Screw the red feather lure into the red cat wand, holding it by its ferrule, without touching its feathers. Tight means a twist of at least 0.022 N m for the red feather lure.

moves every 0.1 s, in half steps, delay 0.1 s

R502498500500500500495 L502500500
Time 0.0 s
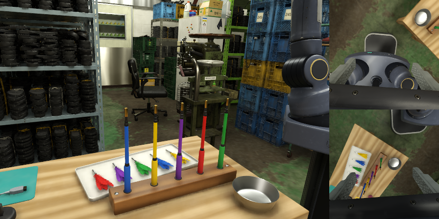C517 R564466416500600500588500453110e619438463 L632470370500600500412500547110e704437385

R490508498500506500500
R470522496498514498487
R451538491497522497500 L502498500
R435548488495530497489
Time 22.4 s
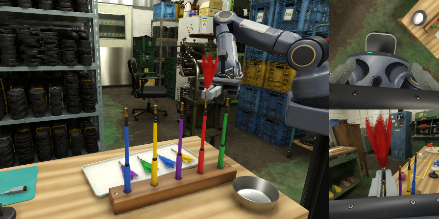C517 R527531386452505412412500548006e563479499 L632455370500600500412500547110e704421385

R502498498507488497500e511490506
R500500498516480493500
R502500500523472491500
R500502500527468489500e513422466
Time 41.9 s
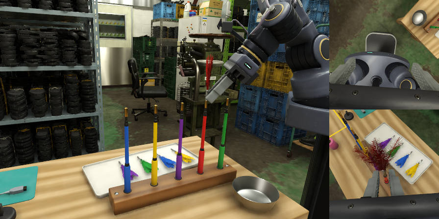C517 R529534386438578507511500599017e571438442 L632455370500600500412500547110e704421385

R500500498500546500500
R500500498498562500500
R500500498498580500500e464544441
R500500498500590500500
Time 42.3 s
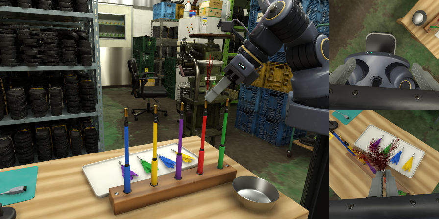C517 R529533386444579526541500591006e567442435 L632455370500600500412500547110e704421385

R500500500500594502500
R500500500500594502500
R500500500500596502500
R500500500500594502500e470554467
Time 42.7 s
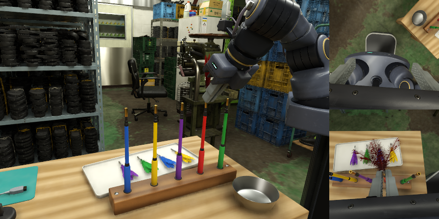C517 R528533386473579556590499544006e561452422 L632455370500600500412500547110e704422385

R502500502500594502500
R502500502500596502500
R502500502500596502500
R503500503500594500500
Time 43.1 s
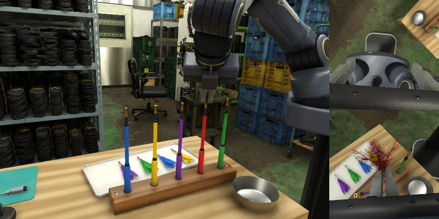C517 R527533386516579560597500475006e555463416 L632455370500600500412500547110e704421385

R503500503500594500500
R503500503500596500500
R505500503500598500500e481504557
R506500501502594500500
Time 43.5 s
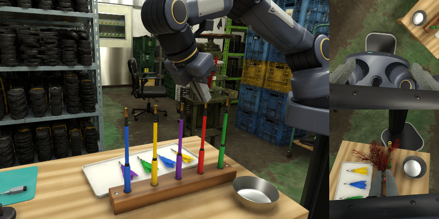C517 R527533386550579535557500418006e551468421 L632455370500600500412500547110e704421385

R506500501500596500500
R506500501500594500500
R506500501500596498500
R506500499500596498500
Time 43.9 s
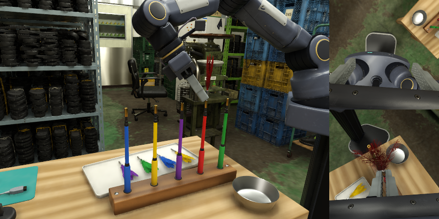C517 R527534387560579494491499400006e550462436 L632455370500600500412500547110e704422385

R506500499500594500500e545438567
R506498499500594498500
R506498499500594498500
R507498497502594498500
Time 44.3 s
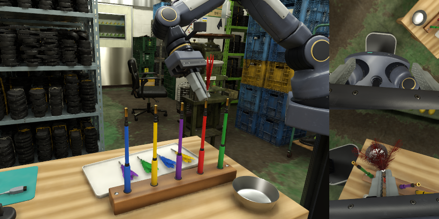C517 R527534387542579455427499431006e560449451 L632455370500600500412500547110e704421385

R507498497502594500500
R505498497500592500500
R505498497498592498500
R505498497500588498500
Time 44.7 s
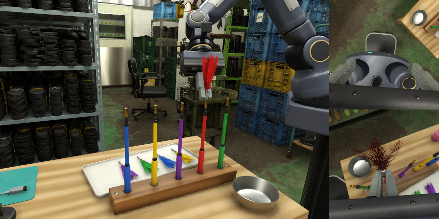C517 R528534387502579438400499496006e576435456 L632455370500600500412500547110e704421385

R505498497500578498500
R505498497500562498512
R505498497500544500500
R505498497500528500500
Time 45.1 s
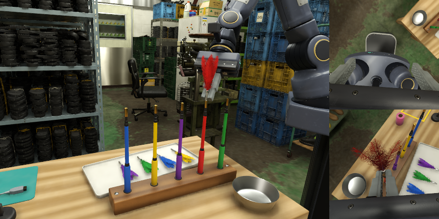C517 R528534387467579448415500553006e586429454 L632455370500600500412500547110e704421385

R503498497498514500500
hold
R502498498
hold
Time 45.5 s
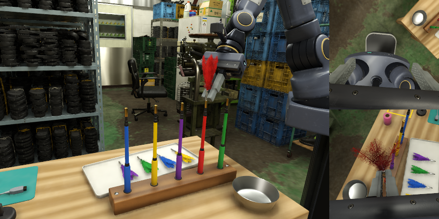C517 R528534387460578453424500565006e588428451 L632455370500600500412500547110e704421385

hold
hold
R504496501500498500500
R504498501500488498500
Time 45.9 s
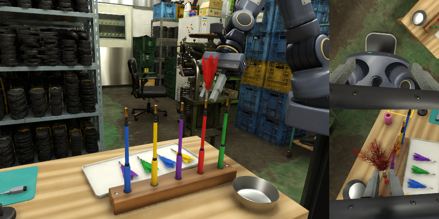C517 R528534387461579452423500564018e587428452 L632455370500600500412500547110e704421385

R502498502502478500500
R500498502500464500500
R502496500500448500500
R500496500500432500500
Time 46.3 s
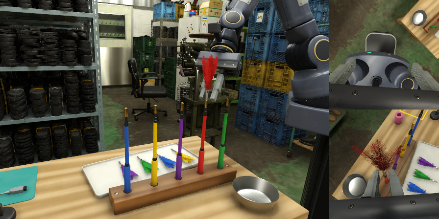C517 R528534387472579446411500546018e585430455 L632455370500600500412500547110e704421385

R500498498500418500500
R500498500498406500500
R502498502498398500500
R502498500500394500500e417566488
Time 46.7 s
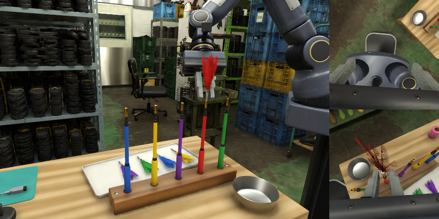C517 R527534387510579439401500484018e575436456 L632455370500600500412500547110e704421385

R504500499500396500500
R504500501500398498500
R504498499500394498500
R503498497500396500500
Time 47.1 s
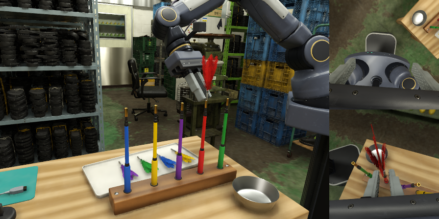C517 R527534387550579463441500420018e558451450 L632455370500600500412500547110e704421385

R505498497500396500500
R506498499502394500500
R505498497502394500500
R505498497500394500500
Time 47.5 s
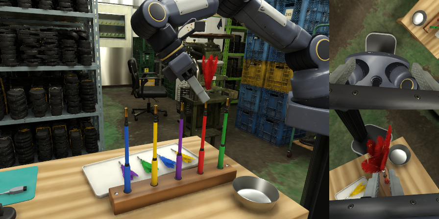C517 R527534387561579509514500401018e549465433 L632455370500600500412500547110e704421385

R507498497500394500500e510516433
R506496499500396502500
R506496499500394502500
R504496499500396502500e533458470
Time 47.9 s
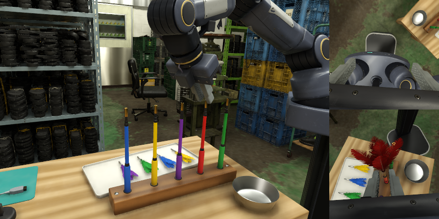C517 R527534386537579549580500440018e551469419 L632455370500600500412500547110e704421385

R504498499500394500500
R506498501500396500500
R506498501500398500500
R504496501500398500500
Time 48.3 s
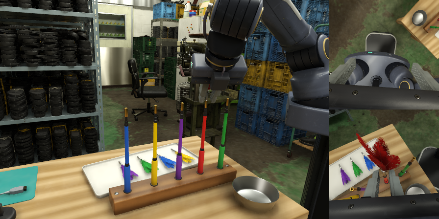C517 R528534386486579560597500524018e560455419 L632455370500600500412500547110e704422385

R504498501500396500500
R506498501500400500500
R506498501498408500500e526456567
R506498501498418500500
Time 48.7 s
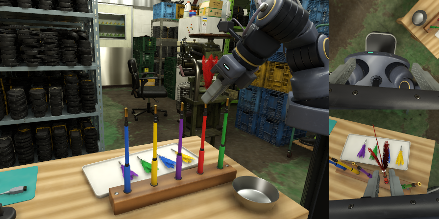C517 R528534386452579539562500579018e565446427 L632455370500600500412500547110e704422385

R503498503500432500482
R504498501500448500500
R504498501500462500500
R503498503500486500500
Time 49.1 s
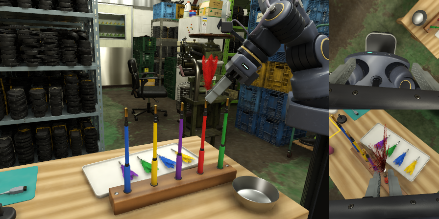C517 R528534387440579512519499598008e570439439 L632455370500600500412500547110e704422385

R502498498498514500500
R502498498500538500500
R500498498500554500500
R500498498500570500500
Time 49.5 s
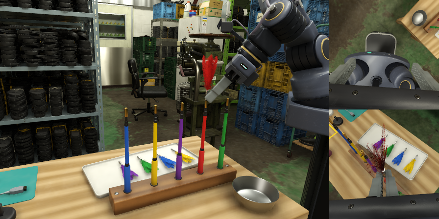C517 R528534387442579521533499595006e570439438 L632455370500600500412500547110e704422385

R500498498500584502500e464546439
R500498500500590502500
R500498500500594502500
R500498500500596502500
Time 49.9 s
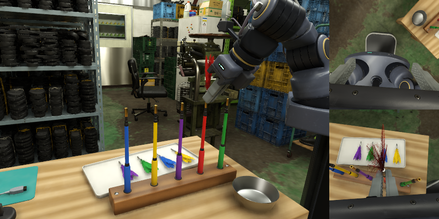C517 R528534386465579551582499558006e563448425 L632455370500600500412500547110e704422385

R500498502500594502500
R502498502500594502500
R502498502502594502500e471552483
R502498502502594502500
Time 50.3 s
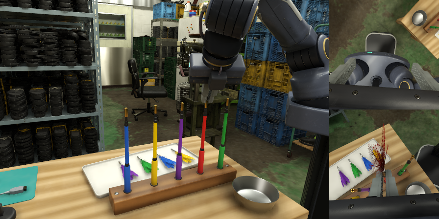C517 R528534386506579561600499491006e558458416 L632455370500600500412500547110e704422385

R502498502500594502500
R503498503500590502500
R503498503502592500500
R503498503502594500500
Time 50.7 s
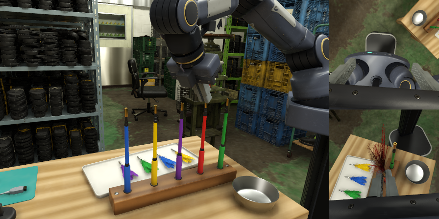C517 R527534386544579543571499430006e553467417 L632455370500600500412500547110e704421385

R505498503502594500500
R505498503500592500500e493482568
R505498503500594500500
R506498501502592500500
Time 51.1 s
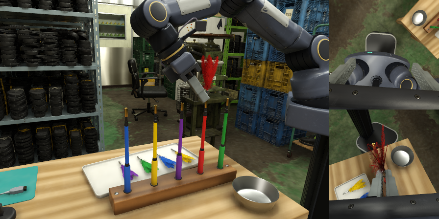C517 R527534387561579504507499400006e550465429 L632455370500600500412500547110e704421385

R506498501502590498500
R506498501500590498500
R506498499500590500500
R506498499502592500500
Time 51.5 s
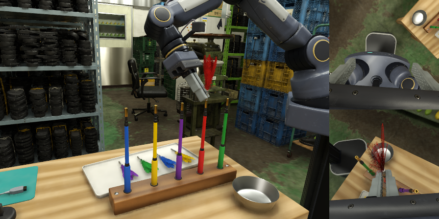C517 R527534387550578463441500419006e555454444 L632455370500600500412500547110e704422385

R506498499502588500500e561440540
R506498499500590498500
R506498499500592498500
R507498497500592498500
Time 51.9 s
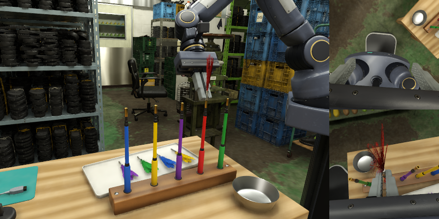C517 R528534387515578440403500476006e569440454 L632455370500600500412500547110e704421385

R505498497502588500500
R505498497502580500500
R505498497500568498512
R504498499498550498500
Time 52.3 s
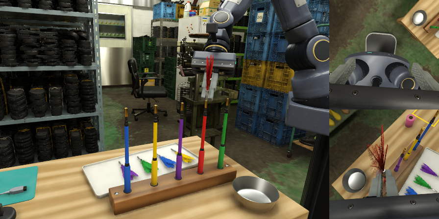C517 R528534387475579444408499539006e583431455 L632455370500600500412500547110e704422385

R504498499500536500500
R502496498500520500500
R503496497500508500500
hold
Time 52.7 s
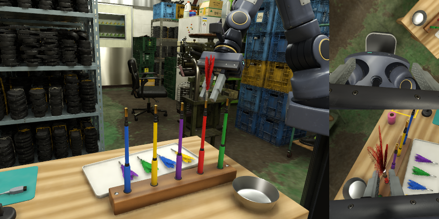C517 R528534387463579451420500561018e587429452 L632455370500600500412500547110e704422385

hold
hold
hold
R503498503500486500500
R503498503500472500500
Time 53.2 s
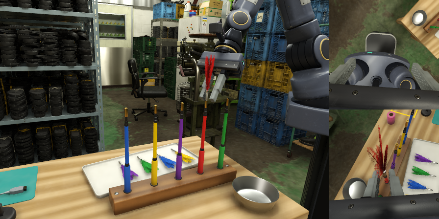C517 R528534387463579451420500560018e587429452 L632455370500600500412500547110e704422385

R501498504498458500500
R500496500498442502500
R500496500500426502500
R502498500500414500500e443536506
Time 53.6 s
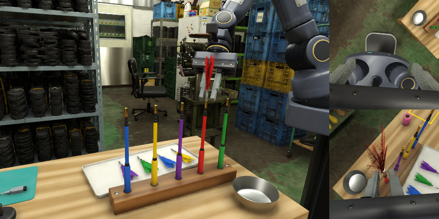C517 R528534387480579442406500533018e583431455 L632455370500600500412500547110e704422385

R502500500500406500500
R500498500500400500500
R502498498500394500500
R504500501500394500500
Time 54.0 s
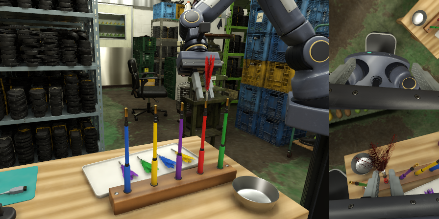C517 R527534387526579444410499456018e564444453 L632455370500600500412500547110e704422385

R504498499500396500500
R502498498500398500500
R504498499502398500500
R504498499502394500500e462570418
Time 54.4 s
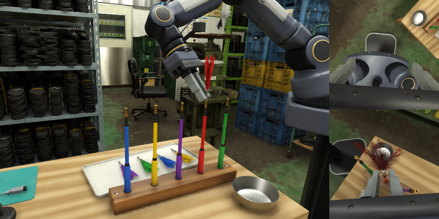C517 R527534387555579473458499409018e554456444 L632455370500600500412500547110e704422385

R505498497502394500500
R505498497500398500500
R507496497500396500500
R506496499502396500500
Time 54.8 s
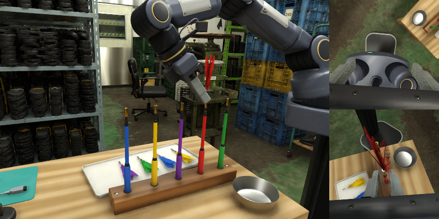C517 R527534387558579521535499406018e549468426 L632455370500600500412500547110e704422385

R506498499502396500500
R506498499500394500500e524472474
R504496501500396502500
R504498499500394502500
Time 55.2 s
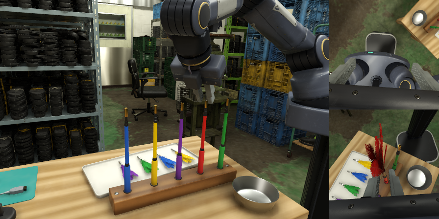C517 R528534386522579558594499466018e555463417 L632455370500600500412500547110e704421385

R506498499500394500500e526450520
R506498501500394500500
R503496503500396500500
R504496501500398500500
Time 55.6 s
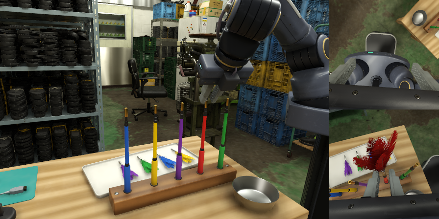C517 R528534386479579558594500535018e559454421 L632455370500600500412500547110e704422385

R504498501500402500500e529452566
R506498501498408500500
R505498503498420500500
R505498503500438500482
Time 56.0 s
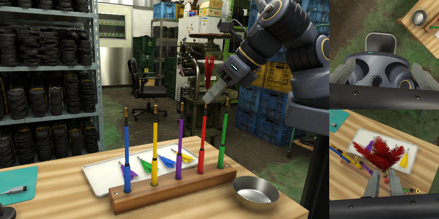C517 R528534386445579528546500589018e566443434 L632455370500600500412500547110e704422385

R504500501500452500500
R502498500500470500500
R502498502500496500500
R502498500500522500500
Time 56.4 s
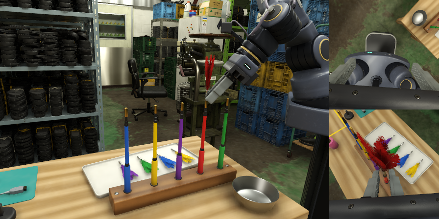C517 R528534387439579506510500599018e572438443 L632455370500600500412500547110e704422385

R502498498500544500500e470524467
R502498500498560500500
R500498500498576500500
R500498500500588502500
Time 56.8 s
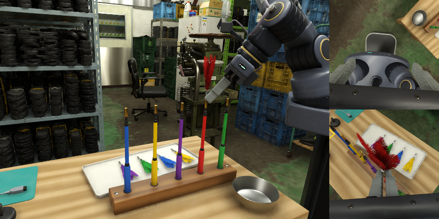C517 R528534387443579523538500593006e567442437 L631455370500600500412500547110e704422385

R500498500500594502500
R500498500500596502500e469552444
R500498502500598502500
R502498502500594502500
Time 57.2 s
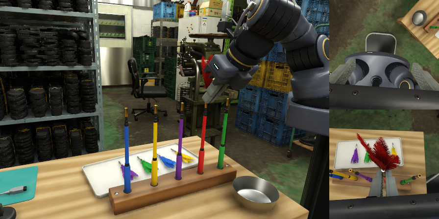C517 R528534386476579556592499540006e559455421 L632455370500600500412500547110e704421385

R502498502500594502500
R502498502502596502500
R502498502502594500500e472550496
R502498502500594500500
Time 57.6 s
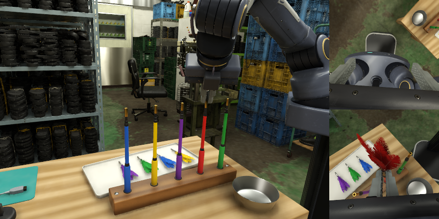C517 R527534386519579559595500470006e554465417 L632455370500600500412500547110e704421385

R503498503500594502500
R503498503502594502500
R503498503500592500500
R503498503500594500500
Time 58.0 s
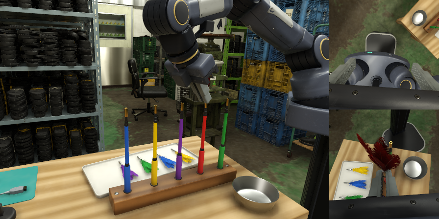C517 R527534386549579537560500420006e550469421 L632455370500600500412500547110e704421385

R505498503502592500500
R505498503502592500500e508466577
R505498503500592500500
R506498501500594500500
